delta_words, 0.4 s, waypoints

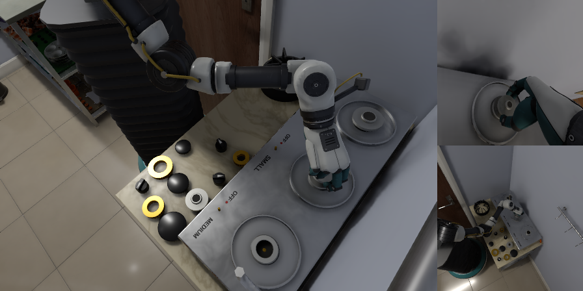R 191 567 269, 0 100 -2, 29 -1 -96, 44, tips 15 17 124, 24 75 126, 7 76 125, -10 43 56, -22 42 51. Base. Camera 683, -8 84 53, 100 9 0

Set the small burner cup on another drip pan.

R down 10 away 1 tipaway 0 close 14t501515498i499493499m500493498r500500500l501498501 B499500500
